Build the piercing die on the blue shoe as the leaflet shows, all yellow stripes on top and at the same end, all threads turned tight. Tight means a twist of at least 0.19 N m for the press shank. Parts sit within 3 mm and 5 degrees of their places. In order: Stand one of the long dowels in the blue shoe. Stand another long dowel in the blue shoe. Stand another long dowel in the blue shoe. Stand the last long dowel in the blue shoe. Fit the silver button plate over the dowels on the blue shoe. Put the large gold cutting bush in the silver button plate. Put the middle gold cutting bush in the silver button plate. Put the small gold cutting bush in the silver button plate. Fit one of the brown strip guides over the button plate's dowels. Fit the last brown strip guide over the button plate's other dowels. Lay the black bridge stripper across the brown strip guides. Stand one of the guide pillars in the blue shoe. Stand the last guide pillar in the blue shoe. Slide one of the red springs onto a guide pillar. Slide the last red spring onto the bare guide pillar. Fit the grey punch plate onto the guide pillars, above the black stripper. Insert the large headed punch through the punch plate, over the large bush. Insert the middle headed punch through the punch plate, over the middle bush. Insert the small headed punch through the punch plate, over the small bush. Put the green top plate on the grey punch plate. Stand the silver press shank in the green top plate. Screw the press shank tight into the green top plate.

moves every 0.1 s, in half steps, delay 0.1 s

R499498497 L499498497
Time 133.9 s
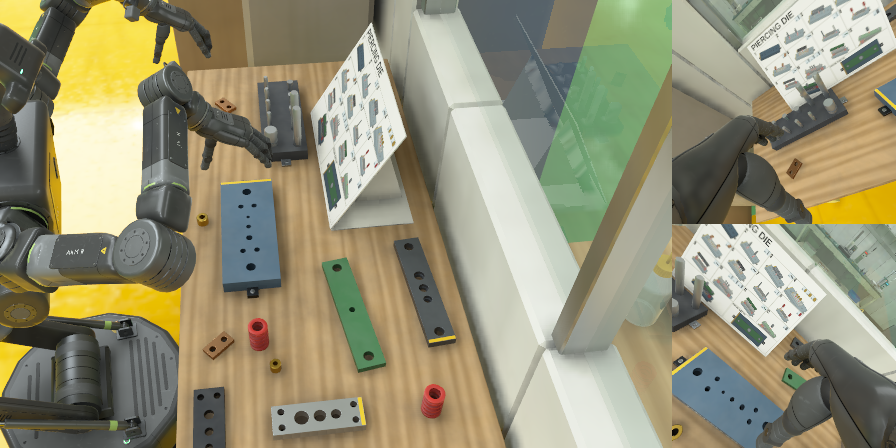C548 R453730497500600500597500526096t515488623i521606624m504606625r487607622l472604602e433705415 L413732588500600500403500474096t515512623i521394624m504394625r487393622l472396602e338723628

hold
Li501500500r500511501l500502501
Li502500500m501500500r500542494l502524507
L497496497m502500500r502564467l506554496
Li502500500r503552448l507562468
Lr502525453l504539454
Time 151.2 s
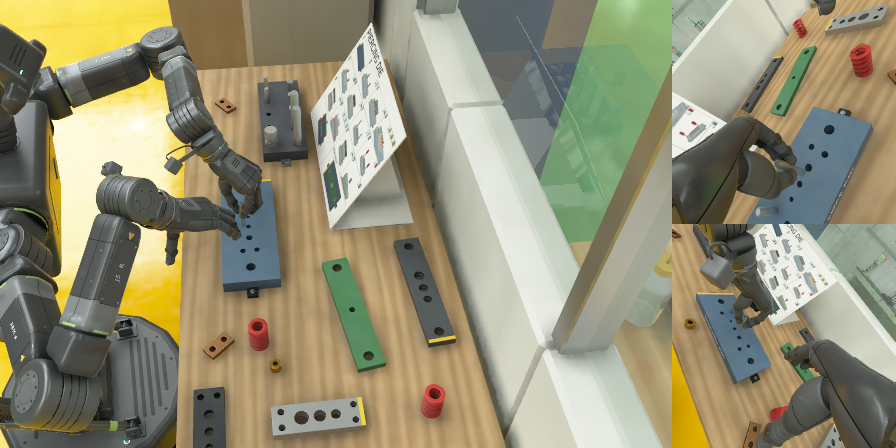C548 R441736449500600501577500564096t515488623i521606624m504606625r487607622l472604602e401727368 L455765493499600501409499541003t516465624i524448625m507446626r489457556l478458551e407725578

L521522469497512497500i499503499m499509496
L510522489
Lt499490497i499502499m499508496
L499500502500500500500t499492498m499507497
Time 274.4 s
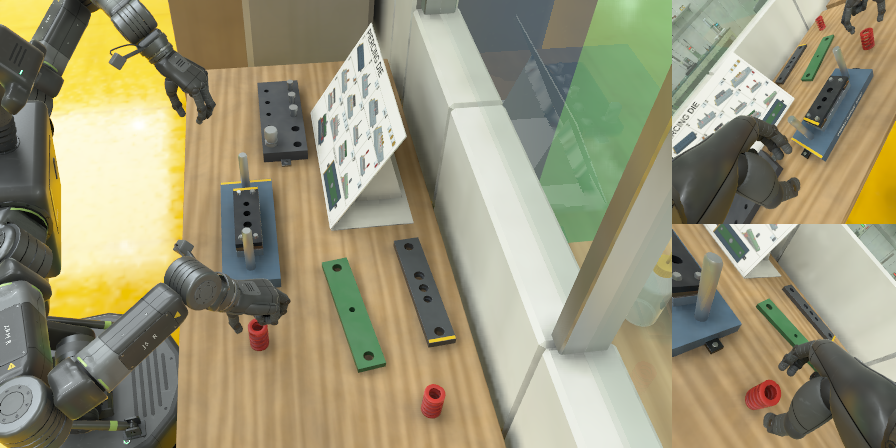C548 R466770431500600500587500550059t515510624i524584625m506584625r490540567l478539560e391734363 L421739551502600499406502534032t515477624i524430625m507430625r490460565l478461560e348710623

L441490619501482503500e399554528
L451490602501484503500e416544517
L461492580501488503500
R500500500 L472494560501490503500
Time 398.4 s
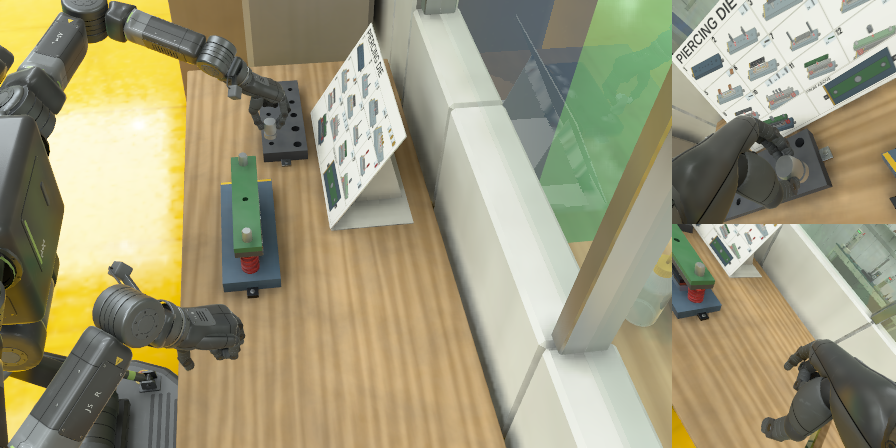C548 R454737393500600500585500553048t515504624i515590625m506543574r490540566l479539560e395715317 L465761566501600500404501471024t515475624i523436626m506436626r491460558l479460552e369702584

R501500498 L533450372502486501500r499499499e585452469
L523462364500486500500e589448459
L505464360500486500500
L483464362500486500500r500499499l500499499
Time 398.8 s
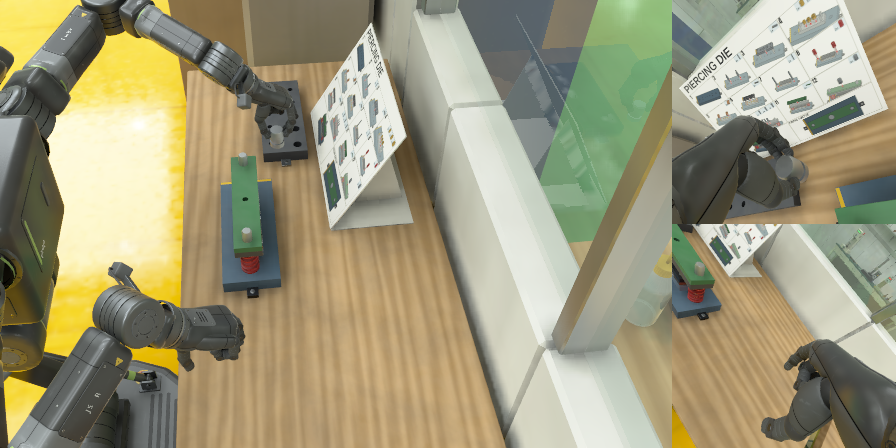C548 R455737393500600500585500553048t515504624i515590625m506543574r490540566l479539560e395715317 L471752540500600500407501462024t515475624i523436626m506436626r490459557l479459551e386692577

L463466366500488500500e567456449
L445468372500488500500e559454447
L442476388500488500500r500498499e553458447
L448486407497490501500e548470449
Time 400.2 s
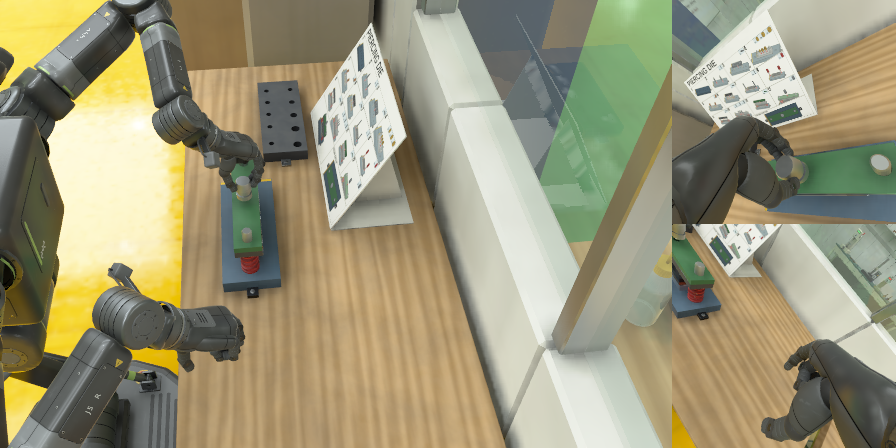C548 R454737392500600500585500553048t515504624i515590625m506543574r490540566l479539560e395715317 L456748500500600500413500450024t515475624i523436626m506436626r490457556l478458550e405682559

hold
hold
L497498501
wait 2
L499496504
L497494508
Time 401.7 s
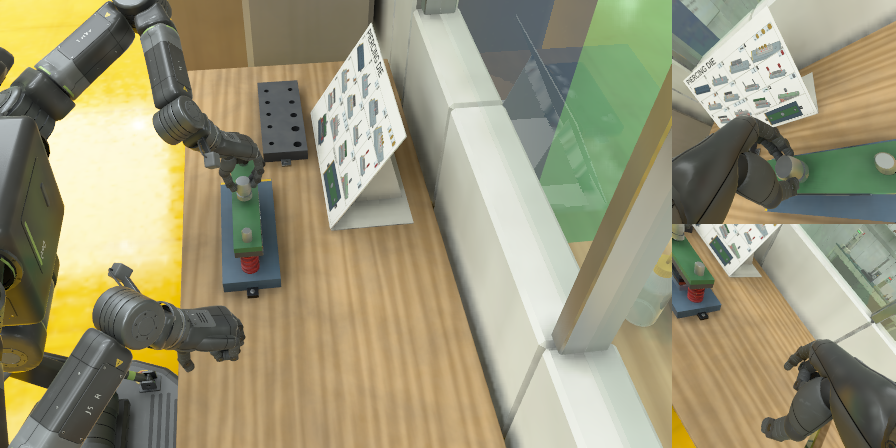C548 R455737392500600500585500553048t515504624i515590625m506543574r490540566l479539560e395715317 L456750501500600500413500450024t514475624i524436625m506436626r490457556l478458550e405683560

hold
L497498501498514499500t502476493i498513496m500512496l500500501
L497498501498536499500t502473491i498514495m500514494
L495498502499570502500t503471491i498515495m499515494
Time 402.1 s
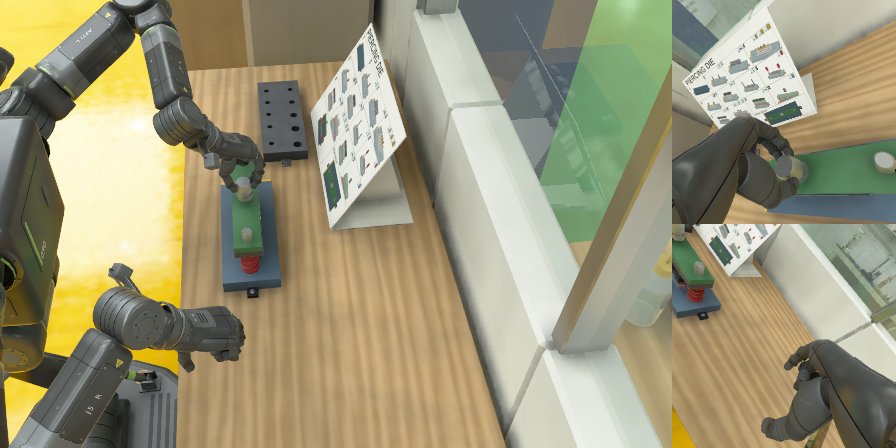C548 R455737392500600500585500553048t515504624i515590625m506543574r490540566l479539560e395715317 L456750501500600500410500456024t514475624i524436625m507436626r490457556l478458551e402684563

L495500502500596500500e429530564
L497500503500602500500e429524556
L497498503498594499500
L497500503498588499500e455520531
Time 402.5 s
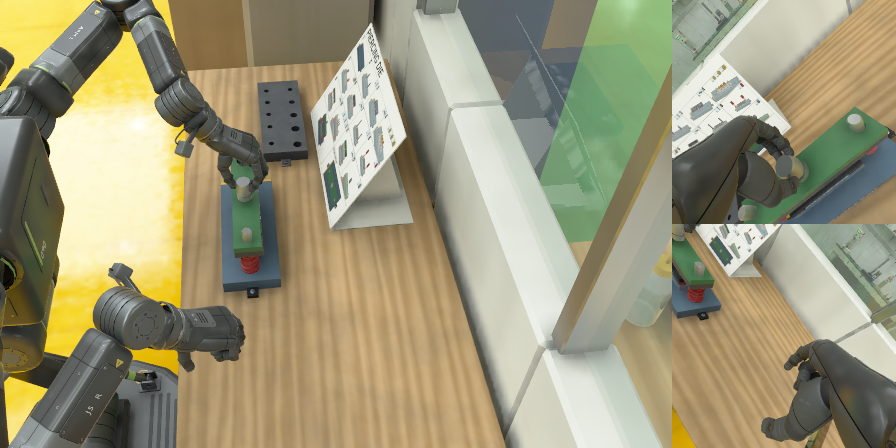C548 R454737392500600500585500553048t515504624i515590625m506543574r490540566l479539560e395715317 L455750501500600500401500517023t515474624i524436626m506436626r490456556l478458551e390689574

L497500503498584499500
L499500504500580500500
L499500504500580500500i497517494e503542510
L499500504498584499500e518558504
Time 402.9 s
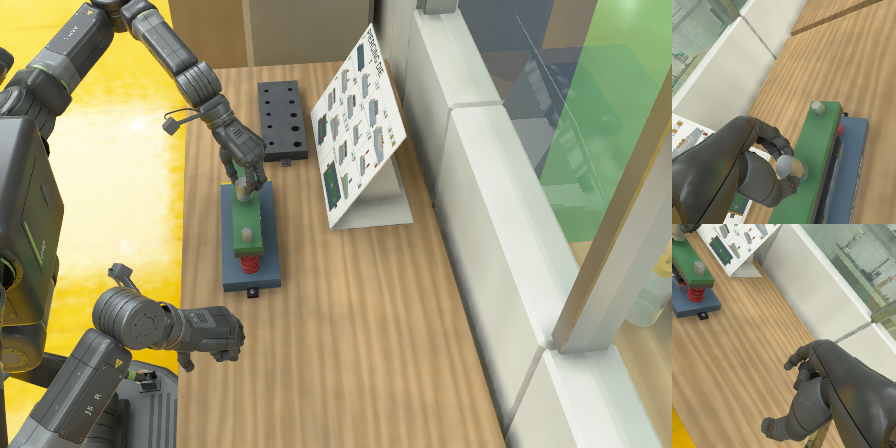C548 R454737392500600500585500553048t515504624i515590625m506543574r490540566l479539560e395715317 L455750501500600501427500568023t516474624i524436626m506436626r490456556l478458551e387694577

L499500504497586501500
L499500504499594502500
L499500504500606500500
L499500504500616500500
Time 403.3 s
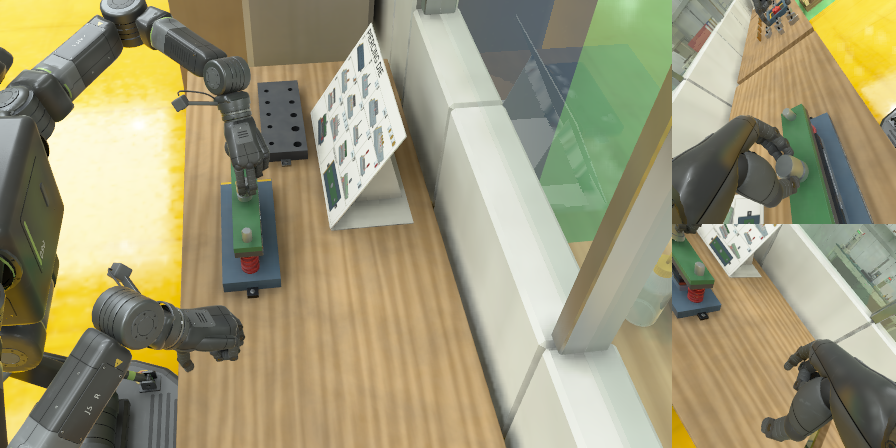C548 R454737392500600500585500553048t515504624i515590625m506543574r490540566l479539560e395715317 L455750501500600500481500598023t516474624i524436626m506436626r490456556l478458551e396703573

L501500504499620502500e586514437
L501500504499618502500
L501500504500618500500t501473490e577502426
L501498503502588501500
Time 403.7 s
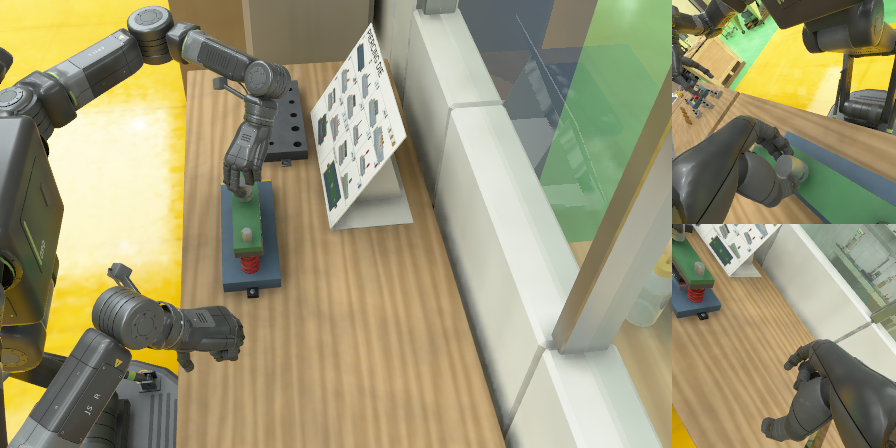C548 R454737392500600500585500553048t515504624i515590625m506543574r490540566l479539560e395715317 L455750501501600499559500581023t516474624i524436626m506436626r490456556l478458551e412705561

L501498503502546501500
hold
hold
hold
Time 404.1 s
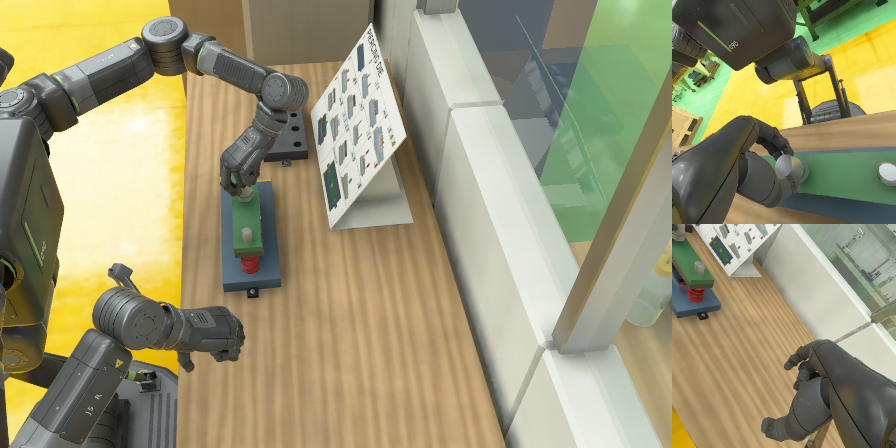C548 R454737392500600500585500553048t515504624i515590625m506543574r490540566l479539560e395716317 L455750501500600499581500559023t515474624i524436626m506436626r490456556l478458551e415705557

L499498502500500500500
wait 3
L501498503500498500500t500478493i498514495m500512495
L501500503502492501500t500491498i499505498m500505498
L501500503502478501500t500501500i500499500m500499500
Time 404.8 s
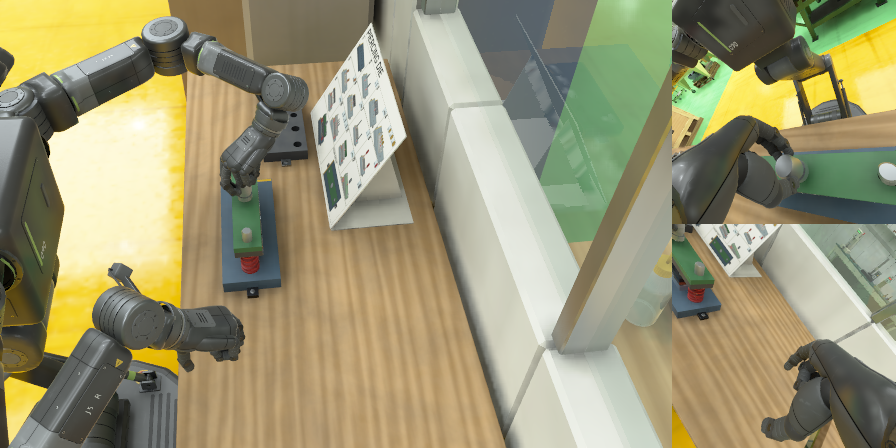C548 R454737392500600500585500553048t515504624i515590625m506543574r490540566l479539560e395716317 L455750501500600499580501559024t515474624i524435626m506436626r490456556l478458551e415705557

L501500503502462501500t500501500i500499500
L501500503500430500500t500502500i500499500m500499500e456498546
L499500502500402500500t501502500i500498500m500499500
L499498504500386500500t501505500i499495500m500495500r500501501l500500501
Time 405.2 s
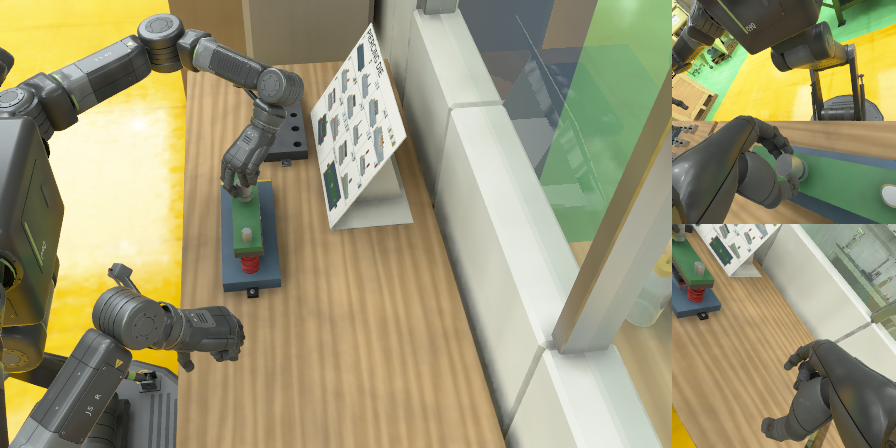C548 R455737392500600500585500553048t515504624i515590625m506543574r490540566l479539560e395716317 L455751501500600500562500579028t515476624i524433626m506433626r490456556l478458551e411705561

L497498501500384500500t500504500i499494499m500492499r500502504l501502503e419490562
L497498501498384499500t500502500i499494499r500504505l500501503
L498498499498388499500i500498500m501498499r500502506l501502505e427468540
L498496499498400499500l500501503
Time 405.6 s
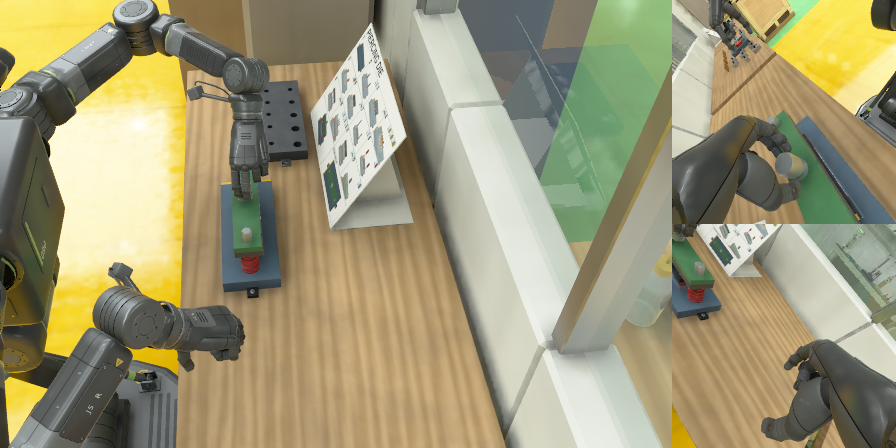C548 R454737393500600500585500553048t515504624i515590625m506543574r490540566l479539560e395716317 L455751502500600501477499597039t515480624i523426625m506425626r490460560l478460554e392702575

L496496499498410499500r500501503l500500502
L498498499498416499500i500501500m500501500r500500502l500500502e477468505
L500498500498416499500r500500502
L500498500500416500500r500500502e506462489
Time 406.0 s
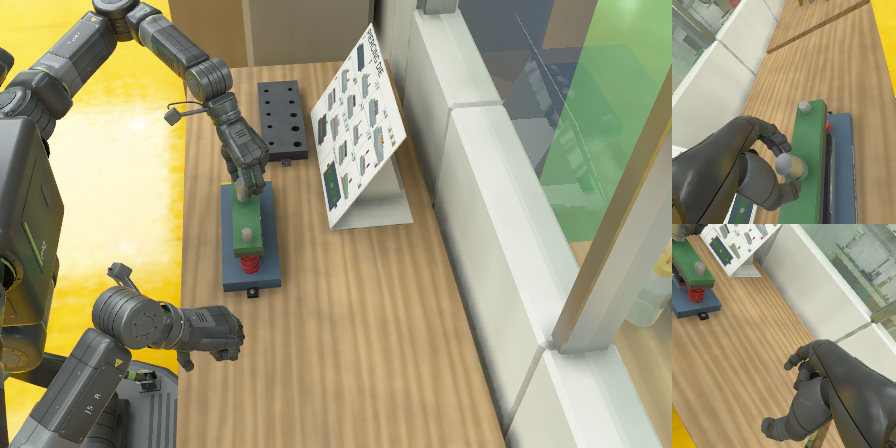C548 R454737392500600500585500553048t515504624i515590625m506543574r490540566l479539560e395716317 L455751502500600500424500564038t515480624i523427626m507427625r490460564l478460557e387695577

L498500499500414500500r500500502l501500501
L501498498500408500500l501500501
L502498501500400500500e559464453
L502498501500392500500
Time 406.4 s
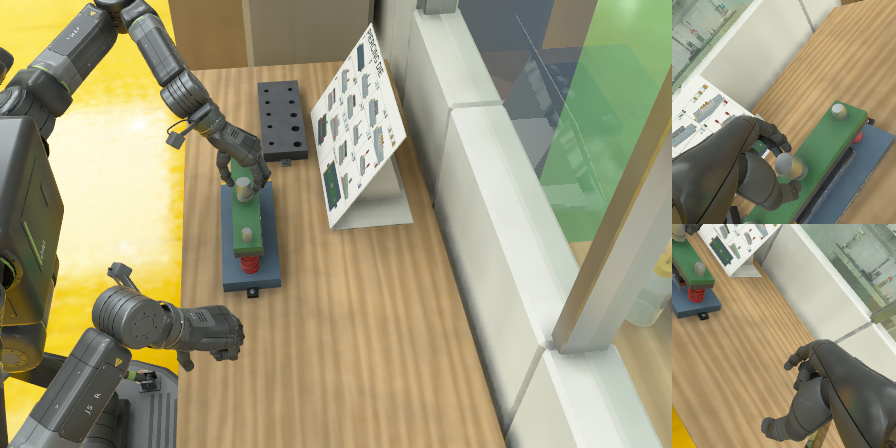C548 R454737393500600500585500553048t515504624i515590625m506543574r490540566l479539560e395715317 L455751501500600499400500508038t515480624i523427625m506427625r490460566l479461559e394689571

L500498500502388501500
L500498500502384501500e585466409
L500500500502384501500
L500500500501384503500e565472406
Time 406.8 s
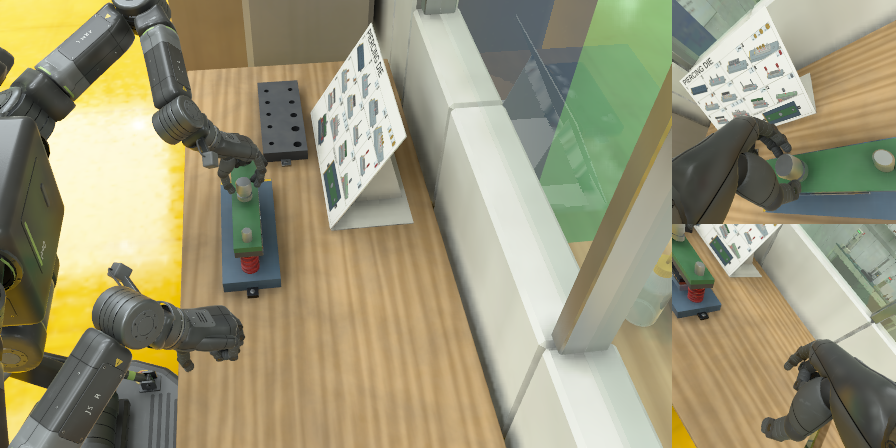C548 R454737392500600500585500553048t515504624i515590625m506543574r490540566l479539560e395716317 L455750502501600499424500435038t515480624i523427625m506427625r490460566l479460559e410682555

L497500501501382504500e551464404
L497498501501382503500e534450404
L496498501501390503500e524462421
L497496501500428500500
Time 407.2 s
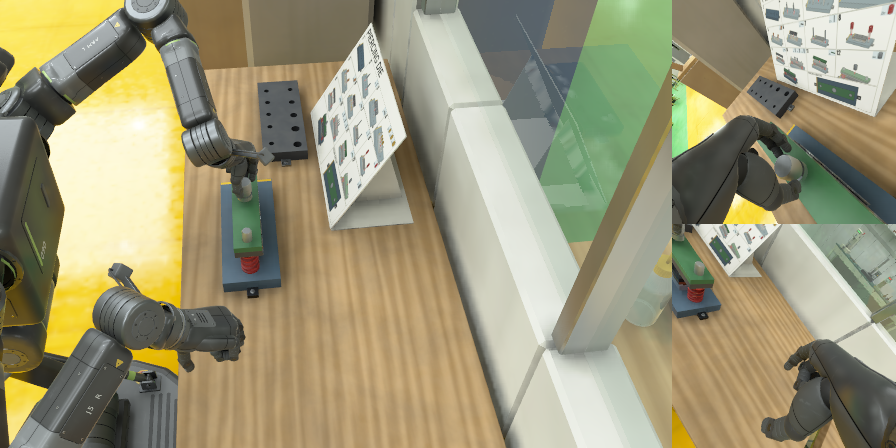C548 R455737392500600500585500553048t515504624i515590625m506543574r490540566l479539560e395716317 L455751501500600500496500400037t515480624i523427625m506427625r490460566l479460559e418674537

hold
L497500503
L497500501499500502500
hold
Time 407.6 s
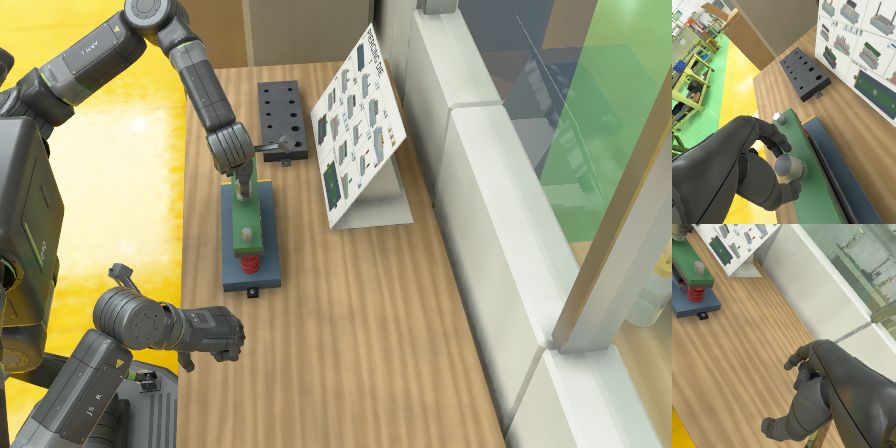C548 R454737392500600500585500553048t515504624i515590625m506543574r490540566l479539560e395715317 L455751502500600500518500402037t515480624i523427625m506427625r490460566l479460559e418674535

hold
L497498501500502500500t500496500i500505500m500505500
L497498503500508500500
L499498504500520500500t500496500i500505500m500505500
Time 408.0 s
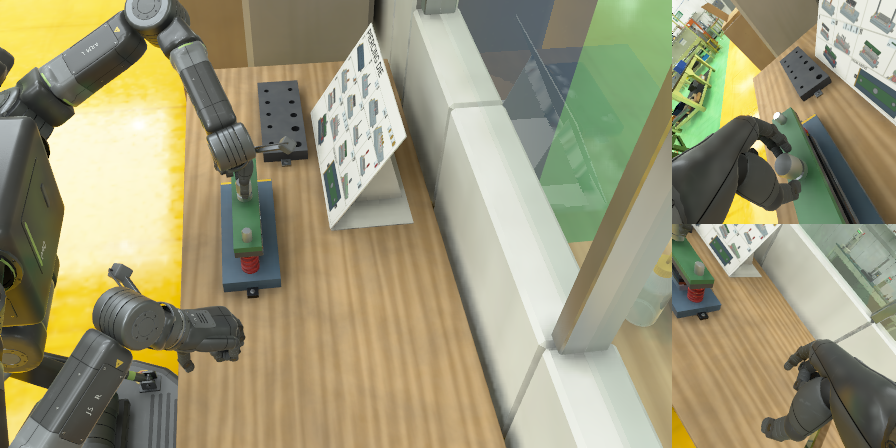C548 R455737392500600500585500553048t515504624i515590625m506543574r490540566l479539560e395715317 L455751501500600500517500401034t515478624i523429626m506429625r490460566l479460559e418674535

L499498502500538500500t500496500i500505500m500505500
L497498501499570497500i500505500m500505500
L497500501499598497500t499501500i500506500m500500499e464486547
L497498501498612499500t500491498i500505498m500505498r500500499
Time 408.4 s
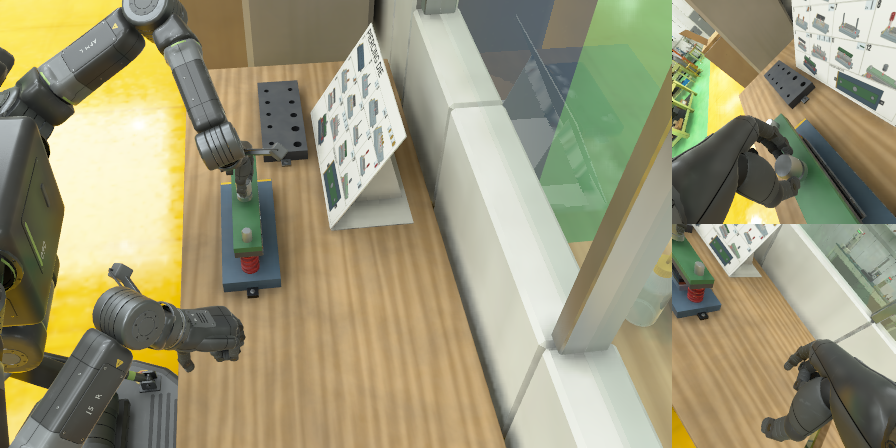C548 R455737392500600500585500553048t515504624i515590625m506543574r490540566l479539560e395716317 L455751501500600500481500402027t516475624i524434626m506433626r490460566l479460559e414672541

L497500501500616500500t501480494i499509496m500509496r500500497l500500498
L497498501500614500500t502471490i498513495m499513495e438512586
L497498501500616500500t502473491r500500497l501500497
L497498501498616499500i498514496m499513495r500500497e420534593
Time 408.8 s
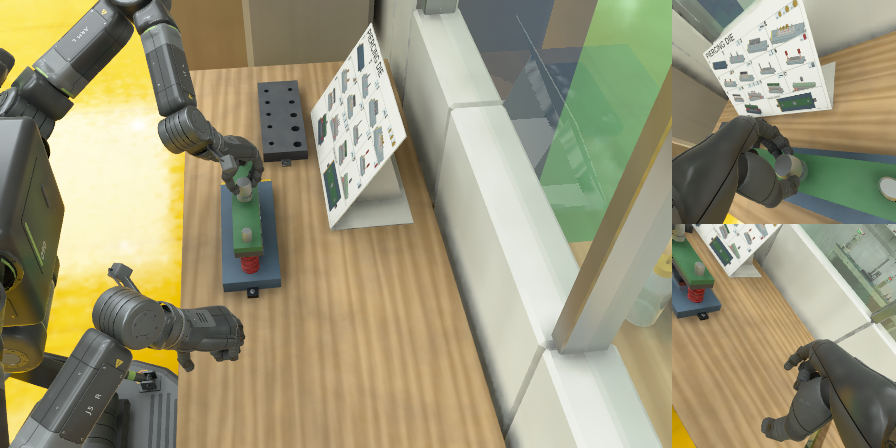C548 R454737392500600500585500553048t515504624i515590625m506543574r490540566l479539560e395716317 L455751501499600500416499447024t516473624i524434625m506434625r490460564l479460557e402675558

L499498502498614499500r500500497l501500498
L499498502499604497500r500500497l500500498
L499498502499590497500e450534544
L499498502498582499500t501474491r500500497l500500498
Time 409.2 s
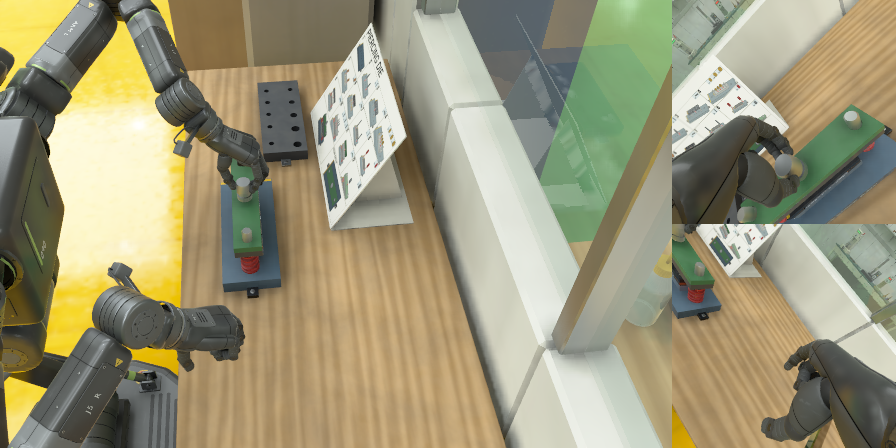C548 R454737393500600500585500553048t515504624i515590625m506543574r490540566l479539560e395716317 L455751501500600500402500520023t516473624i524434625m505434625r491460560l479460554e389683572

L499498502497578501500
L499498502498576499500r500499498l500499498e493550521
L500498500498576499500e506568519
L499498502500582500500e522580510
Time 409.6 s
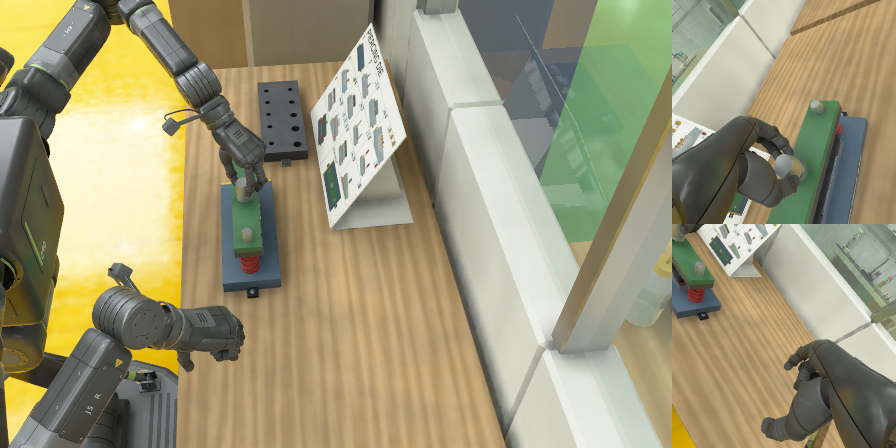C548 R454737392500600500585500553048t515504624i515590625m506543574r490540566l479539560e395715317 L455751501500600500427500568023t516473624i524435625m505434625r491460558l479460552e387692576

L499498502500586500500r499499499l500499499e534578501
L499498502500594500500e545566486
L499498502500606500500
L500498500500614500500r500499499
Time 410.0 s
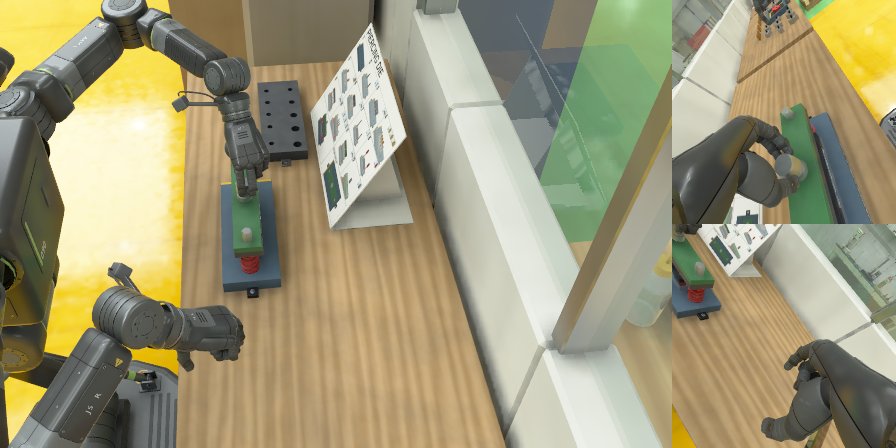C548 R454737392500600500585500553048t515504624i515590625m506543574r490540566l479539560e395716317 L455751501500600500480500598023t516473624i524434625m505434625r490459557l478459551e396705574

L500498500498618499500e580512441
L500498500498616499500
L500498500501616498500e575490427
L500498500503592499500r500498499
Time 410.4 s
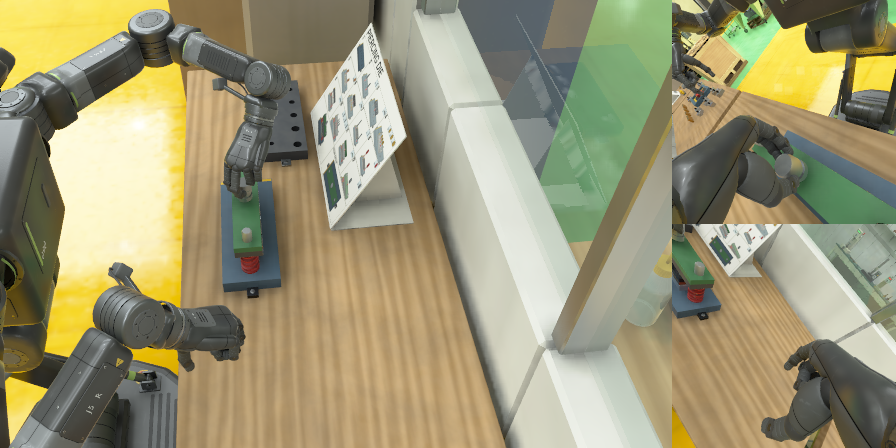C548 R455737393500600500585500553048t515504624i515590625m506543574r490540566l479539560e395716317 L455751501500600499558501582023t516473624i524435625m505435625r490458556l478459551e412706561

L498498499503550499500
hold
hold
Lt500480494i498511497m500509497
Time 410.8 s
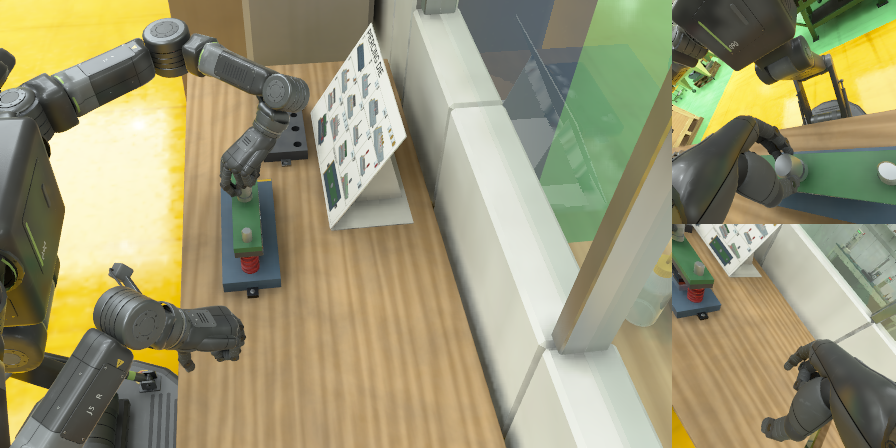C548 R455737393500600500585500553048t515504624i515590625m506543574r490540566l479539560e395716317 L455751501500600499581501559023t516473624i524435625m505435625r490457556l478459551e415706557

L499498502502492501500t500493498i499504499m500503499
L500498500500478500500t500501500i500499500m500499500
L500498500500460500500t500501500i500499500e476492525
L497498501501432498500t500502500i500498500m500499500
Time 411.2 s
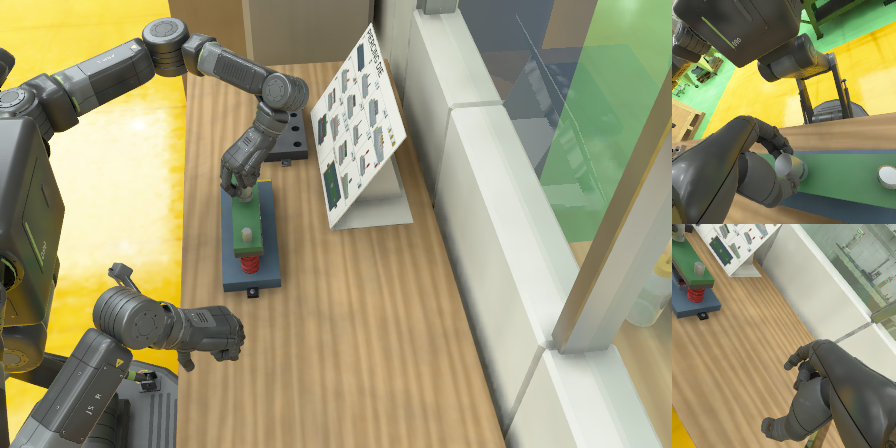C548 R455737392500600500585500553048t515504624i515590625m506543574r490540566l479539560e395716317 L455751501500600499574501567027t516475624i524433626m505433625r490457556l478459551e413705559

L497498503501404498500t500502500i500498500m500498500
L497498503500386500500t500504500i500495500m500495500r500501501l500501501e420494569
L497498503498384499500m500495500r500501502l501502503
L497498501498390499500r500502506l500502505
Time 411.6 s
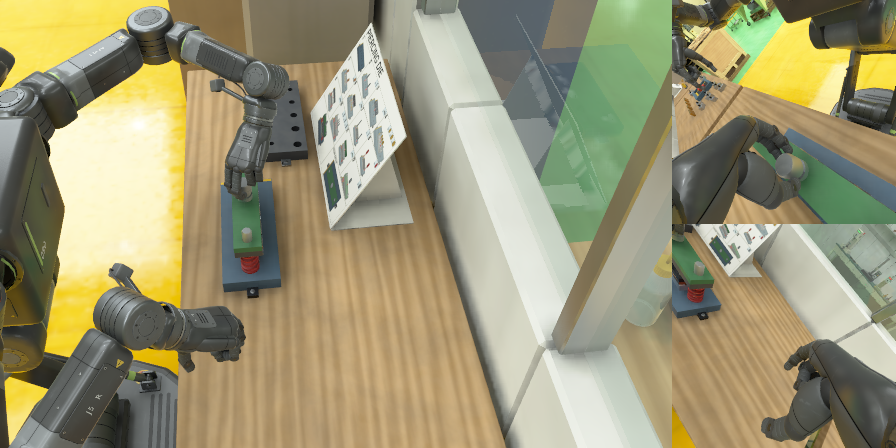C548 R455737392500600500585500553048t515504624i515590625m506543574r490540566l479539560e395715317 L455751501500600501516499599033t516478624i524429626m506430625r490457556l478459552e399704571

Re502500501 L497498501498396499500m501498500r500501504l500501503e434472538
L498498499498402499500t499500500r500502506l500500502
L498496499499410497500r500501505l501500502
L498498499500416500500r500501505
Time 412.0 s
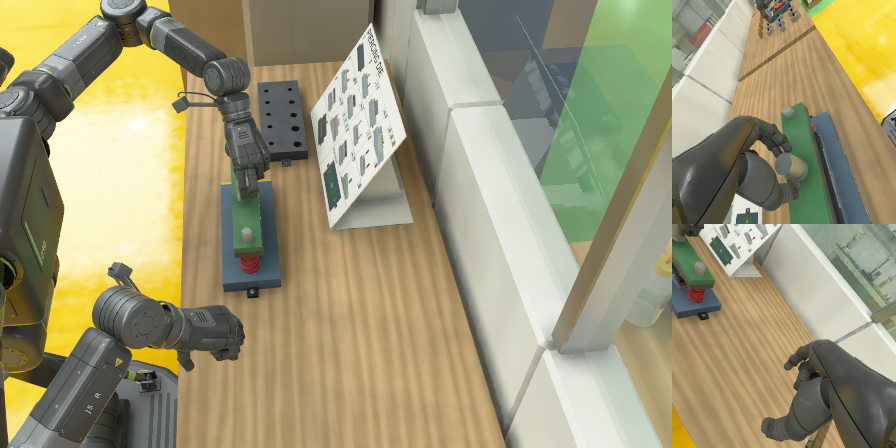C548 R454737392500600500585500553048t515504624i515590625m506543574r490540566l479539560e395715317 L455751501500600500447500585037t515480624i524427626m506427625r490459562l478461555e388698577

L500498500500418500500r500500502l500500502e489468500
L500500500500416500500r500500501l500500502e507462487
L500498500500416500500
L500498500500408500500l500500502
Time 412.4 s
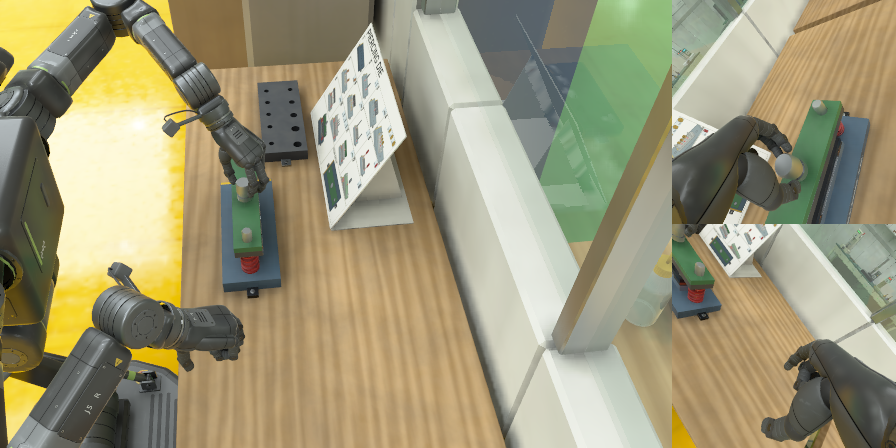C548 R454737393500600500585500553048t515504624i515590625m506543574r490540566l479539560e395715317 L455751501500600500413500549037t515479624i524427626m506427625r490460566l479461558e387693576

L502496501500402500500e555466458
L502498501500394500500
L500498500500388500500e581456421
L500500500502382501500
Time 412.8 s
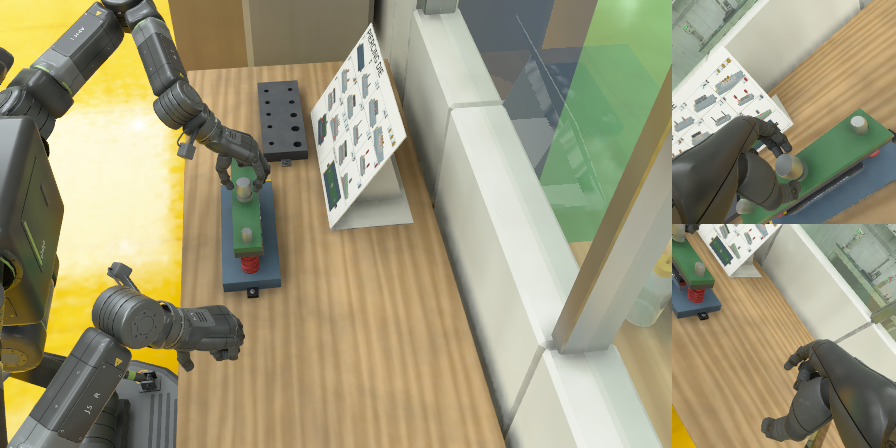C548 R454737393500600500585500553048t515504624i515590625m506543574r490540566l479539560e395715317 L455751501500600499401500484037t515479624i524427626m506427625r490460566l478461560e397687569

L500498500502382501500
L498500499501382503500e571480408
L497500501501384503500e553464404
L497498501501382503500e537448403
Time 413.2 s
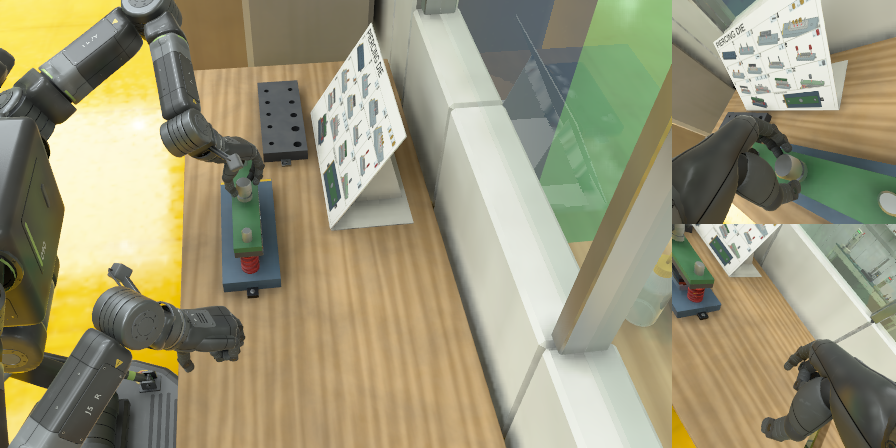C548 R455737392500600500585500553048t515504624i515590625m506543574r490540566l479539560e395715317 L455751501501600499453499412037t515479624i524427626m506427625r490460566l478461560e415679546

L497498501501386503500e526460416
L497496501499420502500
L497498501499464502500
hold
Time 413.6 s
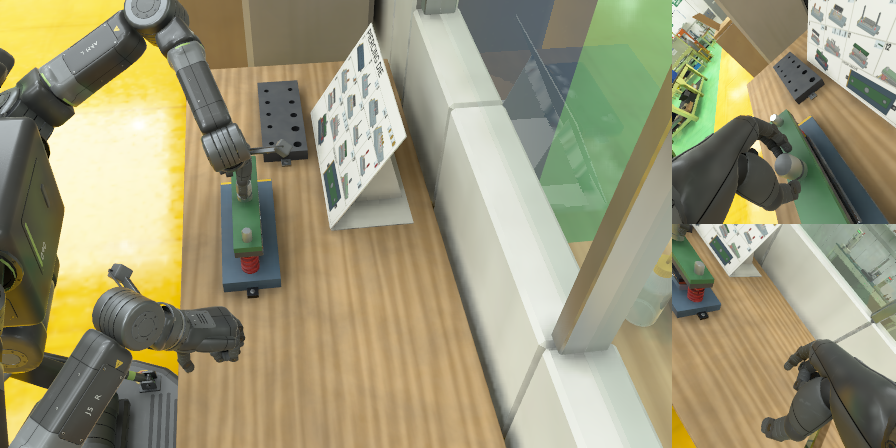C548 R455737392500600500585500553048t515504624i515590625m506543574r490540566l479539560e395715317 L455751501500600500517500401037t515479624i524427626m506427625r490460566l478461560e418675536

hold
hold
L499500502500504500500t500496500i500506500m500504500
L499500502500508500500t500495500m500505500
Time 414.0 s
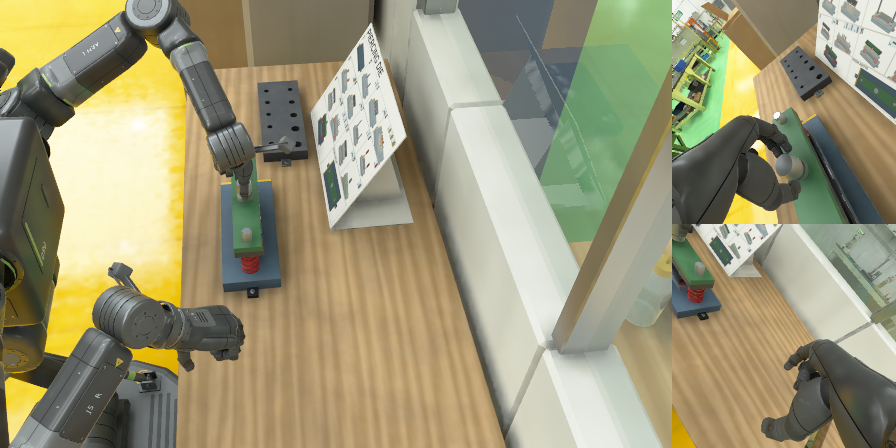C548 R454737392500600500585500553048t515504624i515590625m506543574r490540566l479539560e395715317 L455751501500600500518500402037t515479624i524427626m506427625r490460566l478461560e419675535

L499498504500520500500i500506500m500505500
L499498504500538500500t500496500i500506500m500505500e488486511
L499498504498568499500t500501500i500507500m500505500
L497498501498596499500t500500499i500502500m500501500
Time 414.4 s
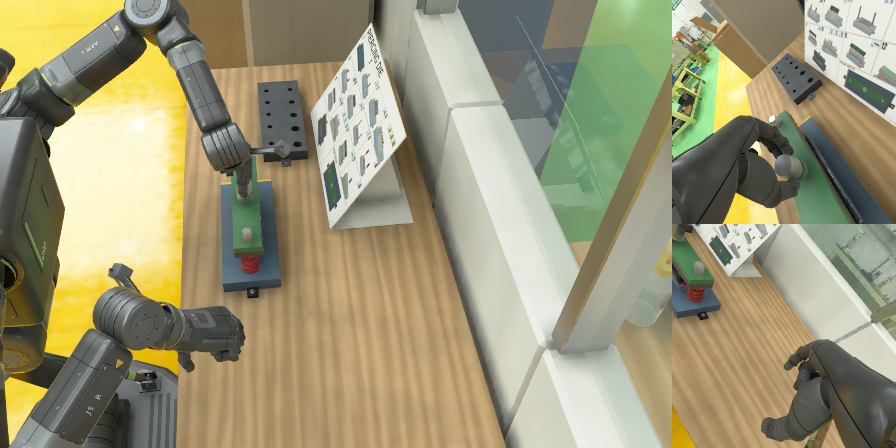C548 R455737392500600500585500553048t515504624i515590625m506543574r490540566l479539560e395715317 L455751501500600500498500400027t515476624i524434626m506433625r490460566l478461560e416673538

L497498501499612497500t500489497i499505498m500504498r500500499l501500499e454492564
L497500501501614498500t501477494i498510496m499508496r500500497l501500497
L497498501501616498500t502471491i497514495m499512495
L497498501500614500500r500500497e429526594
